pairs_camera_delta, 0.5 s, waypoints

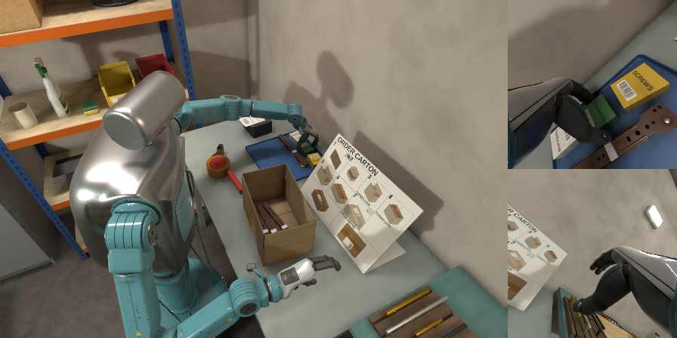R 184 277 837, 77 25 59, 57 -68 -46, 70, tips 15 4 125, 21 89 125, 4 90 125. L 251 -104 1516, -12 76 64, -89 20 -41, 70, tips 15 -4 124, 21 -89 125, 4 -90 125. Base. Camera 1795, -2 -72 -70

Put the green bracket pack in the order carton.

R: position x=+0 y=+0 z=+0 rotation rx=+0.0 ry=+0.1 rz=-0.1 grip=+1 index index_x=+0 index_y=+0 index_z=+0 middle middle_x=+0 middle_y=+1 middle_z=+1 | L: position x=+0 y=+4 z=+4 rotation rx=+0.1 ry=+0.0 rz=-0.1 grip=-15 thumb thumb_x=+0 thumb_y=-9 thumb_z=+0 index index_x=+0 index_y=+10 index_z=+0 middle middle_x=+0 middle_y=+9 middle_z=+0 | base forward=+0 left=+0 turn_left=+0.0
